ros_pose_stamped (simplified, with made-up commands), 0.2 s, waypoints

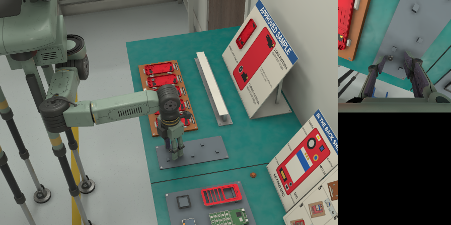R 549 -386 29, 0 0 -100, 46 -89 0, 47. Base. Camera 423 -1399 1203, 9 71 -70, 98 -17 -5
pose: {position: {x: 0.5486, y: -0.3860, z: 0.0289}, orientation: {x: 0.972, y: 0.236, z: 0.001, w: 0.000}}
gripper: {position: 0.0475}
base: {forward: 0.0000, left: 0.0000, turn_left: 0.000}

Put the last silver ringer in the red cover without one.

pose: {position: {x: 0.5485, y: -0.3850, z: 0.0229}, orientation: {x: 0.972, y: 0.236, z: 0.001, w: 0.000}}
